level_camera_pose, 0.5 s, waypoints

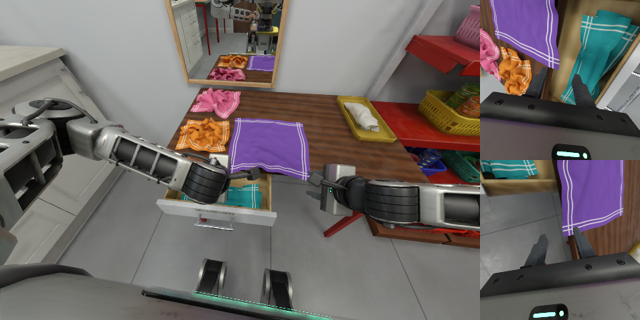R 210 400 247, -16 76 63, 9 -62 78, 47. L -44 400 276, 7 79 61, -9 62 -78, 47. Base. Head 8 50. Camera 1165, 0 77 64, 100 0 0
R552600312484576563509438578047 L489600319507579561491562422047 B500500500 E500500

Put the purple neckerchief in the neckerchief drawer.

R553601312484573566509434575047 L489601319507575565491566425047
